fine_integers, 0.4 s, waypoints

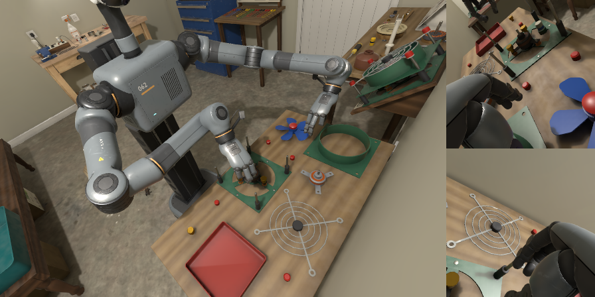R 496 -57 152, 1 1 -100, 89 -46 1, 30, tips 17 24 123, 26 70 124, 6 70 124, -13 40 67. L 603 330 94, 1 0 -100, 13 99 0, 96, tips 17 13 122, 29 -106 123, 6 -107 125, -13 -40 67. Base. Camera 772 -376 731, -51 47 -72, 80 57 -20
49564,-5712,15220,26800,16365,210,2963,1691,2397,12309,2561,6979,12431,560,7043,12430,-1308,4005,6693,60255,33002,9388,2054,31277,20,9600,1668,1293,12172,2906,-10603,12347,560,-10709,12467,-1309,-4008,6684,0,0,0

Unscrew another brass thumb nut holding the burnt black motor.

52477,1176,8987,29985,9306,138,2946,1698,2386,12309,2557,6943,12440,560,7048,12426,-1309,4009,6648,60258,33013,9446,2055,31281,6,9600,1653,1302,12167,2925,-10663,12313,560,-10703,12473,-1299,-3988,6756,3,0,-6
